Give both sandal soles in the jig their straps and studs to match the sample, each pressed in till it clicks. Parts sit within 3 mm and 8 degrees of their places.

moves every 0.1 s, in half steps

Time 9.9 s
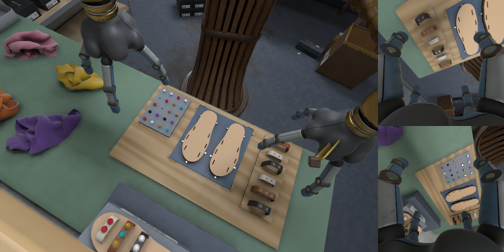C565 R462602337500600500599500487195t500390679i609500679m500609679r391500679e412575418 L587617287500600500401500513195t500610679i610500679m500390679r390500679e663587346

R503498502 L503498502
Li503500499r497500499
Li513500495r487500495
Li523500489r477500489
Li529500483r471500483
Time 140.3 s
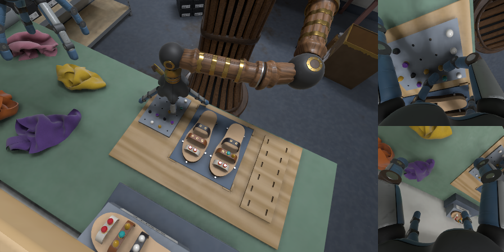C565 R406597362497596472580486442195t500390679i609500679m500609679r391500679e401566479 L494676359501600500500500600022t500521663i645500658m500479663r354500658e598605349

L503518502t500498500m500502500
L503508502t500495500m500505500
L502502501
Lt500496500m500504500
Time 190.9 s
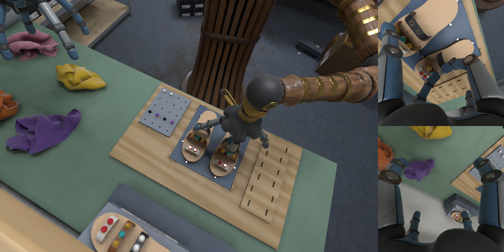C565 R406597362497596472580486442195t500390679i609500679m500609679r391500679e401566479 L549654311500600500526500596012t500515662i631500670m500484662r370500670e648593342

L519502495
L508504499
L503504502
L502502501
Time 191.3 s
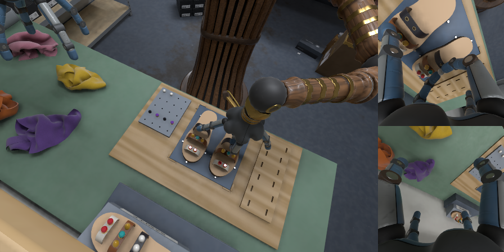C565 R406597362497596472580486442195t500390679i609500679m500609679r391500679e401566479 L551655311500600500526500596012t500515662i631500670m500484662r370500670e650593342

L502502501
hold
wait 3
L503500502
L503506502
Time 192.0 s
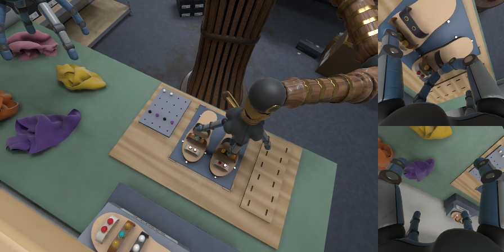C565 R406597362497596472580486442195t500390679i609500679m500609679r391500679e401566479 L551655310500600500526500597012t500515662i631500670m500484662r370500670e650594342

L502510504
L500510503
L502508501
L503510502t500498498i505500496m500502499
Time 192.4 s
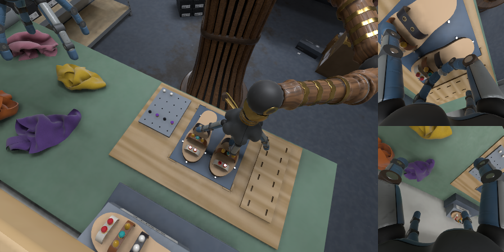C565 R406597362497596472580486442195t500390679i609500679m500609679r391500679e401566479 L551658311500600500526500597012t500515662i631500670m500484662r370500670e650595343

L503510502
L502508501
L503506500
L502506501
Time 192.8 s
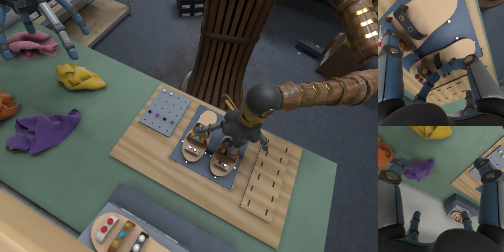C565 R406597362497596472580486442195t500390679i609500679m500609679r391500679e401566479 L551660311500600500526500597011t500515662i631500670m500484662r370500670e650597343

L502508501
L503508502
L503506502
L500504503
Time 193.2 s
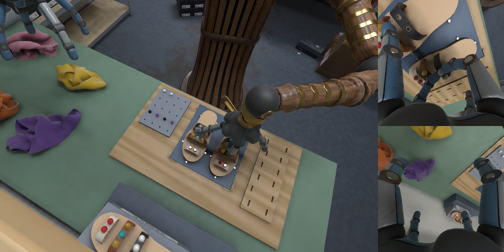C565 R406597362497596472580486442195t500390679i609500679m500609679r391500679e401566479 L551662311500600500526500597011t500515662i631500670m500484662r370500670e650598343

L500504503
hold
L503502502
hold
Lt500499500
L503500502i503500498m500501500
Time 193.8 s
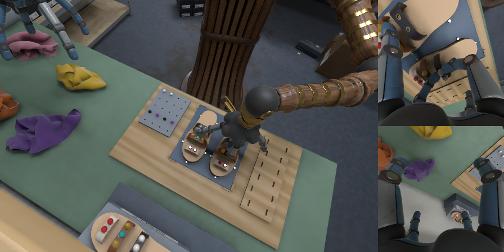C565 R406597362497596472580486442195t500390679i609500679m500609679r391500679e401566479 L551662311500600500526500597011t500515661i631500670m500484662r370500670e650598343

L502498501t500501500i501500500m500500501
Lm500499500
L503496502t500502500m500498500
L503494502i499500501
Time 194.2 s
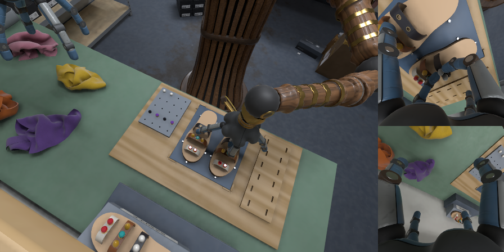C565 R406597362497596472580486442195t500390679i609500679m500609679r391500679e401566479 L551662311500600500526500597014t500517662i631500670m500483662r370500670e650598343

L502492501t500500499i500500501m500500499
L502486501t500502500i501500500m500498500r499500499
L502480501t500503501i507500494r492500494e495486496
L499484504i511500491m500497501r488500492e491486495
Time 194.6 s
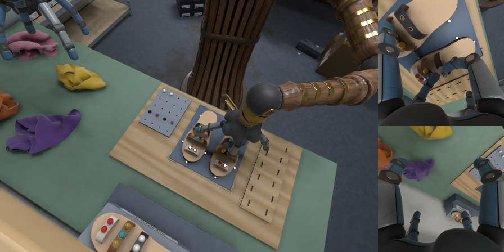C565 R406597362497596472580486442195t500390679i609500679m500609679r391500679e401566479 L551659311500600500526500597018t500519662i633500668m500481662r367500667e650596343

L497492507t500502501i511500492r489500493
L487496520i509500493r492500494
L471498536i506500495r496500496
L453498552r497500497
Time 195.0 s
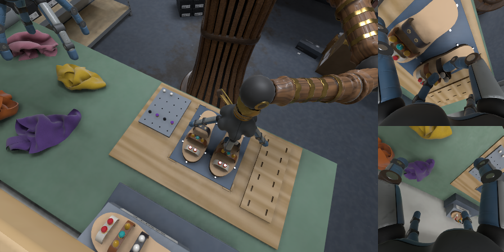C565 R406597362497596472580486442195t500390679i609500679m500609679r391500679e401566479 L546658316500600500526500597021t500520663i644500659m500480662r359500662e648596342

L440498565i502500498r497500497e448502494
L430498575r497500497e438500494
L428498578r497500497e431502496
L429498579r497500497
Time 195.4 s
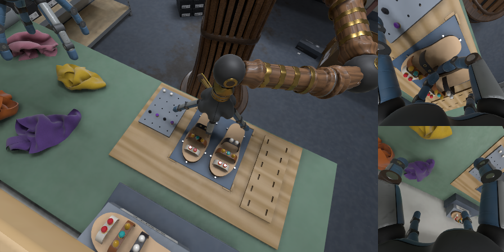C565 R405597362497596472580486442195t500390679i609500679m500609679r391500679e401566479 L530658332501600500526500597021t500520663i646500658m500480662r361500663e635596341

L429498579r494500494
L429500579
L428500581e423504507
L426498579e418498509
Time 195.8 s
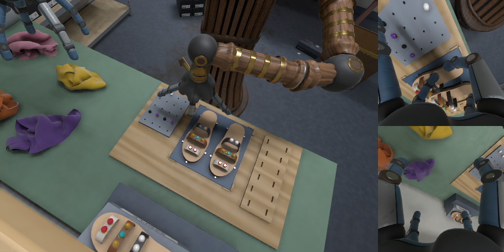C565 R406597362497596472580486442195t500390679i609500679m500609679r391500679e401566479 L515658348501600500526500597021t500520663i646500658m500480662r360500663e619598342

L428498578e418498513
L430500578e419502518
L430500578e420500520
L439508569
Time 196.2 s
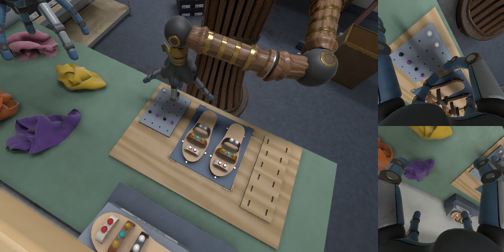C565 R406597362497596472580486442195t500390679i609500679m500609679r391500679e401566479 L499658365501600500526500597021t500520663i646500658m500480662r360500663e601597346

L452516554
L468528536
L487538520
L497540507
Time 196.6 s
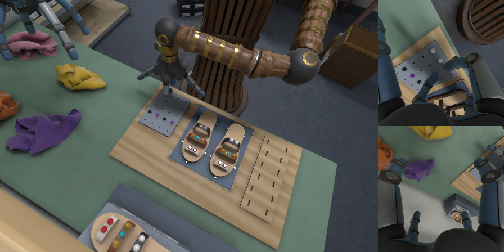C565 R406597362497596472580486442195t500390679i609500679m500609679r391500679e401566479 L491666373501600500526500597021t500520663i646500658m500480662r360500663e592601350

L500534503
L500524503
L502512501
L503504502
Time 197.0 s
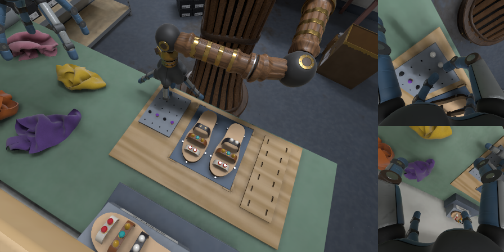C565 R406597362497596472580486442195t500390679i609500679m500609679r391500679e401566479 L491671373500600500526500597021t500520663i646500658m500480662r360500663e592604351

hold
hold
L502500501e496492499
L502510501
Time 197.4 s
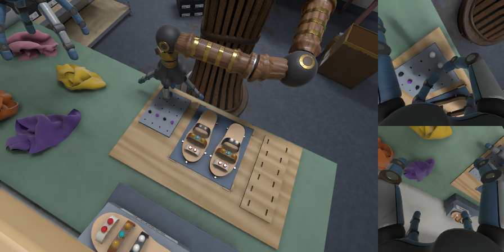C565 R406597362497596472580486442195t500390679i609500679m500609679r391500679e401566479 L491671373500600500526500597021t500520663i646500658m500480662r360500663e592604350

L502518501
L502524501
L502526501
L502524501
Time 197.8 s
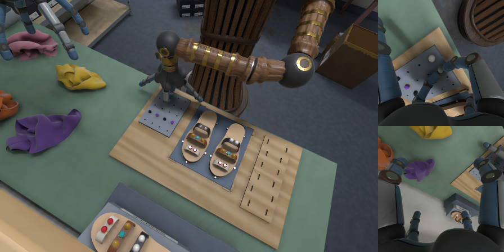C565 R406597362497596472580486442195t500390679i609500679m500609679r391500679e401566479 L491677373500600500526500597021t500520663i646500658m500480662r360500663e593607351

L502516501t500497500m500502500
L502508501t500495500m500504500
L502504501m500504500
Lt500496500m500504500
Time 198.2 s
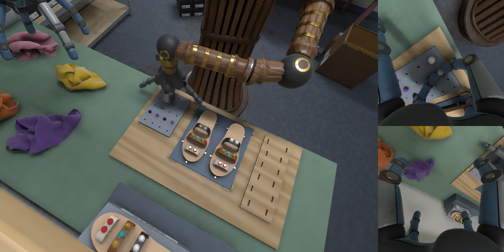C565 R406597362497596472580486442195t500390679i609500679m500609679r391500679e401566479 L490679373500600500526500597012t500515662i646500658m500483662r360500663e593608352

Lt500501501m500501501
Lt500501500i498500502m499500500r495500496
Li497500503r496500496
Li496500503r497500497
Li498500502m500499500
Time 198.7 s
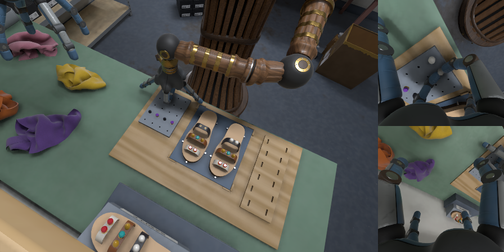C565 R406597362497596472580486442195t500390679i609500679m500609679r391500679e401566479 L490679373500600500526500597013t500516662i643500660m500484662r360500662e593608352

L503498502t500499500i499500501m500501500r498500498
L503490502i495500504m500502499r498500499
L503476502i496500503r499500500
L503452502t500498499i496500503r501500500e494474495
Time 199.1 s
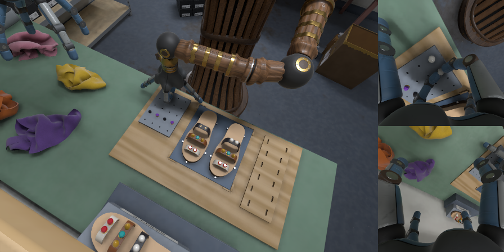C565 R406597362497596472580486442195t500390679i609500679m500609679r391500679e401566479 L491677373500600500526500597012t500516662i639500664m500484662r360500663e593607351

L504436498i495500503r502500502e493464492
L509430489i494500504e502462488
L519430479i494500504m500502499r499500499
L535432456i495500504
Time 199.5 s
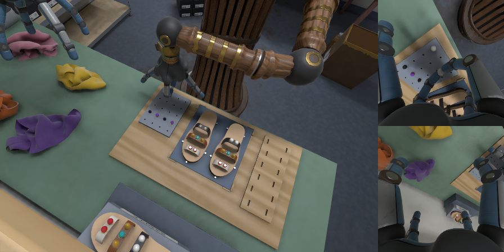C565 R406597362497596472580486442195t500390679i609500679m500609679r391500679e401566479 L492662371500600500526500596012t500515662i633500667m500484662r365500667e594599348

L547440438
L557462425i497500502
L562482419i499500500e561486482
L563494417e561490485
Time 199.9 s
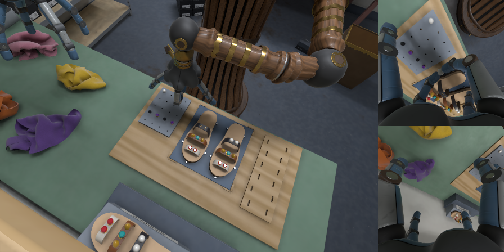C565 R406597362497596472580486442195t500390679i609500679m500609679r391500679e401566479 L502654357500600500526500596012t500515662i629500670m500484662r368500669e608595344

L563498417e558494488
L563500417e556498491
L563498417e552494493
L558498424e545494495
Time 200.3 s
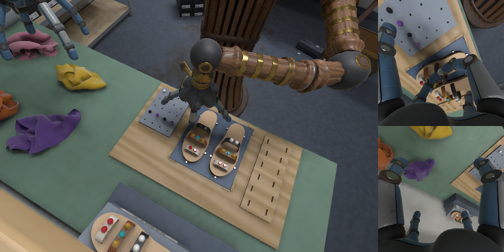C565 R406597362497596472580486442195t500390679i609500679m500609679r391500679e401566479 L518653336500600500526500596012t500515662i630500669m500484662r368500669e622594341

L551498433e538498497
L537500453e527498498
L525500472
L513502487
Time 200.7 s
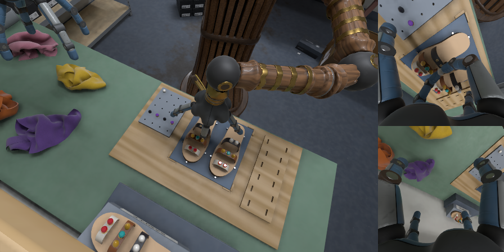C565 R406597362497596472580486442195t500390679i609500679m500609679r391500679e401566479 L526654324500600500526500596012t500515662i630500669m500484662r368500669e629593341

L505504497
L502504501
L503502502
L503502502
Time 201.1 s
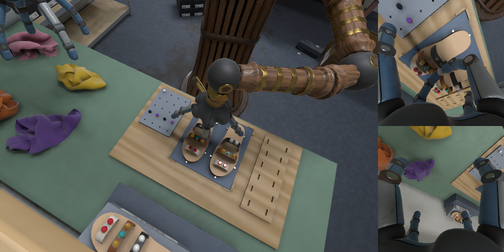C565 R406597362497596472580486442195t500390679i609500679m500609679r391500679e401566479 L526655323500600500526500597012t500515662i630500669m500484662r368500669e629594341

hold
hold
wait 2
L502500501
L502506501
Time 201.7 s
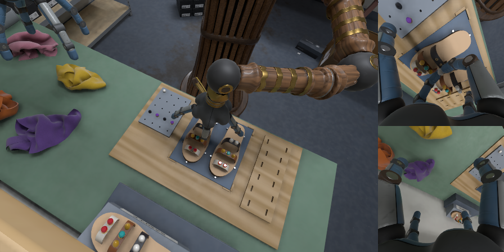C565 R406597362497596472580486442195t500390679i609500679m500609679r391500679e401566479 L526655323500600500526500597012t500515662i630500669m500484662r368500669e629594341

L502510501
L502510501
L503508502
L503508502
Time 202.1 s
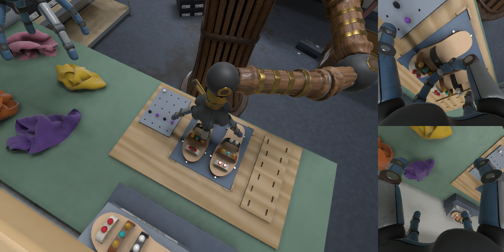C565 R406597362497596472580486442195t500390679i609500679m500609679r391500679e401566479 L526658323500600500526500597012t500515662i630500669m500484662r368500669e629596341

L502508501
L502508501
L502508501
L503508502
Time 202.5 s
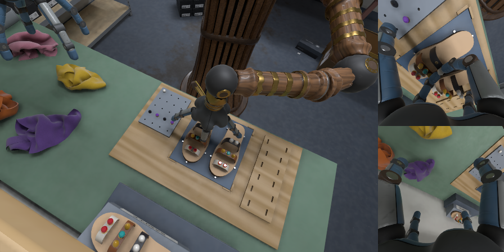C565 R406597362497596472580486442195t500390679i609500679m500609679r391500679e401566479 L526660323500600500526500597012t500515662i630500669m500484662r368500669e629597341

L502508504
L502506504
L502506501
L502506501
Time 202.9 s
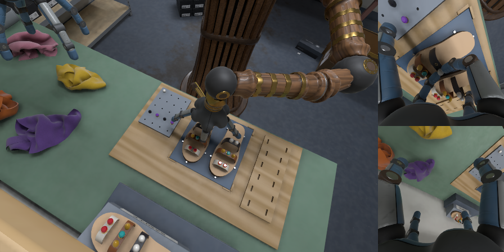C565 R406597362497596472580486442195t500390679i609500679m500609679r391500679e401566479 L526662324500600500526500597011t500515662i630500669m500484662r368500669e629598342

L502504501
hold
hold
L502500501m500501500r498500499
L502498501t500500501m500501500r499500500
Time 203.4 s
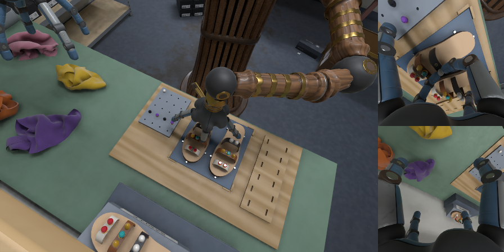C565 R406597362497596472580486442195t500390679i609500679m500609679r391500679e401566479 L526662324500600500526500597011t500515662i630500669m500484662r367500668e629598342

L502496501t500501500m500499500
L502496501t500502500m500498500
L502494501
L502488501t500499500m500500499
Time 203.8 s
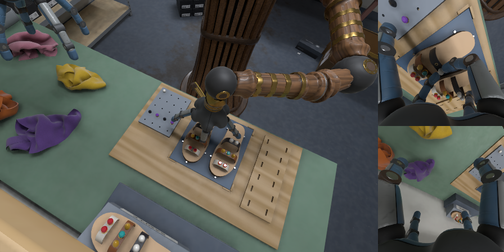C565 R406597362497596472580486442195t500390679i609500679m500609679r391500679e401566479 L526661323500600500526500597015t500517662i630500669m500482662r368500669e629598342

L502484501t500502500m500499500
L503482502t500503500i507500496m500498500r494500496e493484497
L501486506t500504500i511500492m500497501r493500494
L494492511t500502501i512500491r490500491
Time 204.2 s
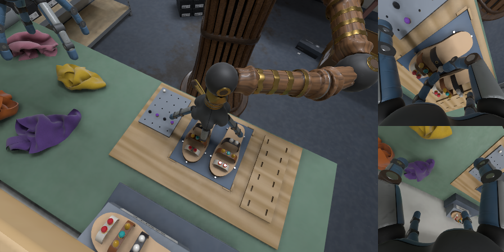C565 R406597362497596472580486442195t500390679i609500679m500609679r391500679e401566479 L526658324500600500526500597020t500520662i637500665m500480662r363500665e629595341

L483496525t500501501i509500493r491500492
L469498542i506500495r493500494
L455498559r496500497
L445498572i501500499r498500498
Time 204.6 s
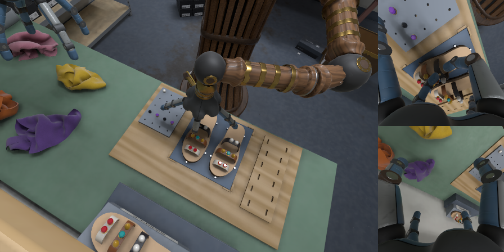C565 R406597362497596472580486442195t500390679i609500679m500609679r391500679e401566479 L517658334500600500526500597021t500520663i645500659m500480662r355500658e623596342

L440498578i501500499r499500499e438500507
L439498579i501500499e434498509
L441498581e430504513
L441498581e431504516
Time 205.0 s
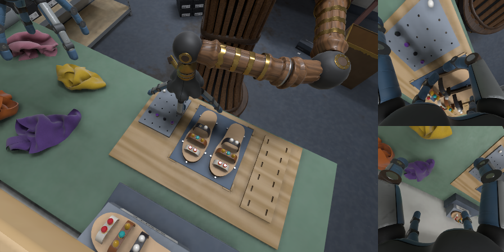C565 R406597362497596472580486442195t500390679i609500679m500609679r391500679e401566479 L504658351501600500526500597021t500520663i646500658m500480662r355500658e609597344

L439498579e429500518
L439500579e427500521
L440500578
L444502573
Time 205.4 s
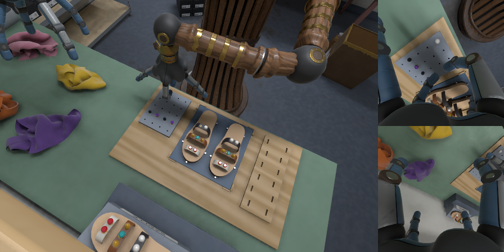C565 R406597362497596472580486442195t500390679i609500679m500609679r391500679e401566479 L490658368501600500526500597021t500520663i646500658m500480662r355500658e593597348

L453512562
L466522549
L481532531
L492540514e487514510
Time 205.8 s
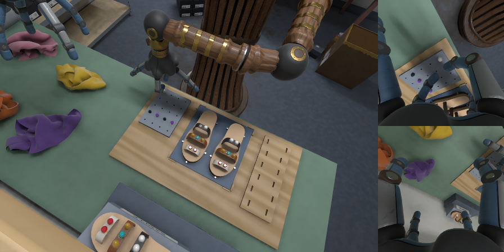C565 R406597362497596472580486442195t500390679i609500679m500609679r391500679e401566479 L483664377501600500526500597021t500520663i646500657m500480662r355500658e584600353

L498538506e495514506
L502532504
L503520502
L503508500
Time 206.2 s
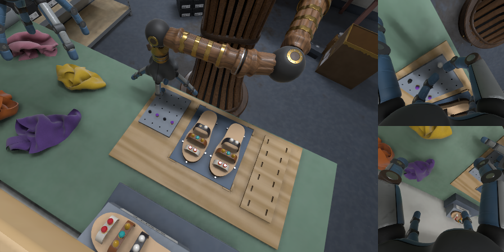C565 R406597362497596472580486442195t500390679i609500679m500609679r391500679e401566479 L482671378500600500526500597021t500520663i646500657m500480662r355500658e584603354

hold
hold
hold
L500508500
L500520500
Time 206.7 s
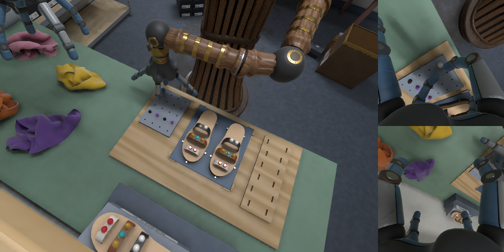C565 R406597362497596472580486442195t500390679i609500679m500609679r391500679e401566479 L482672378500600500526500597021t500520663i646500657m500480662r355500658e584604354

L500526500
L502526501
L502522501
L502516501t500497500m500502501
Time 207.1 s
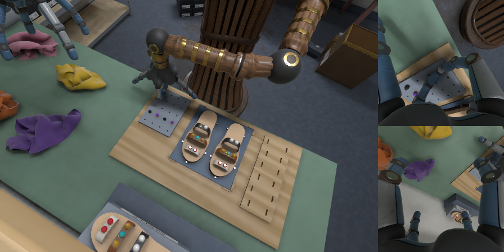C565 R406597362497596472580486442195t500390679i609500679m500609679r391500679e401566479 L482678377500600500526500597021t500520663i646500657m500480662r355500658e584607355

L502510501t500495500m500504501
Lt500495500m500505500
L503502502t500495500m500505500
Lt500501500m500502500
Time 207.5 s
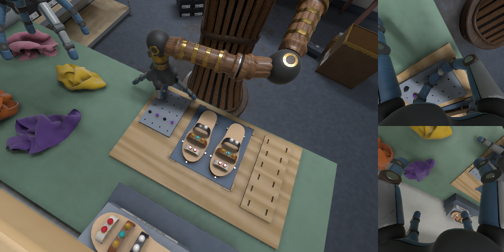C565 R406597362497596472580486442195t500390679i609500679m500609679r391500679e401566479 L482679377500600500526500597012t500515663i646500657m500484663r355500658e584608355

Lt500500499i498500502m500501499r501500501
Li497500503r503500503
Li496500503
Lr503500503
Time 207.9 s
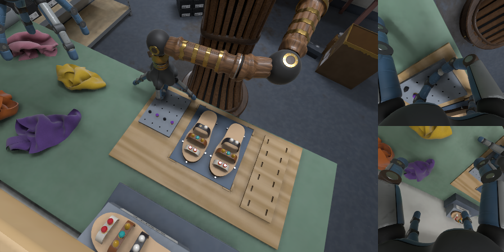C565 R406597362497596472580486442195t500390679i609500679m500609679r391500679e401566479 L482679377500600500526500597012t500516662i643500660m500484662r356500660e584608355

L503498502t500499500i498500502r503500503
L503490502t500498500i495500504m500502499r506500504
L502476501i493500506r505500504e494482498
L502452501t500498499i495500504r504500503e492468494
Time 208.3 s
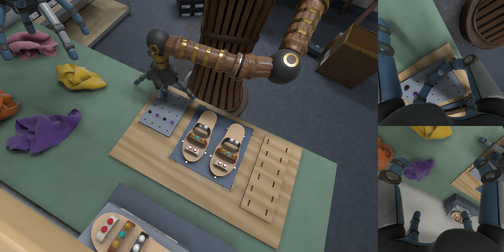C565 R406597362497596472580486442195t500390679i609500679m500609679r391500679e401566479 L482677377500600500526500597012t500515663i638500664m500484662r362500664e584606355

L504434498i495500503m500503499r507500505
L512430492i498500501r506500504
L519430479i497500502
L532434464t500498499i496500503m500503498r504500502
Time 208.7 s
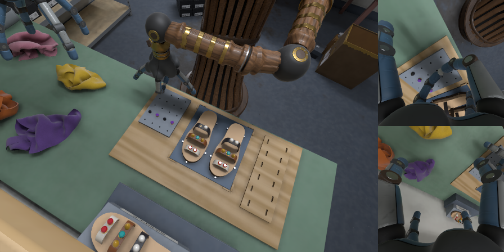C565 R406597362497596472580486442195t500390679i609500679m500609679r391500679e401566479 L484662375500600500526500597011t500515663i634500667m500484663r368500668e586599352

L543440450e536468477
L552462434e548472475
L558484431
L560494428
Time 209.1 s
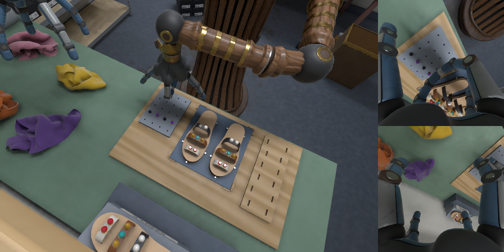C565 R406597362497596472580486442195t500390679i609500679m500609679r391500679e401566479 L494654361500600500526500596011t500515663i630500670m500484662r371500670e598594346

L559498427
L557498428
L559498429e551492487
L560498428
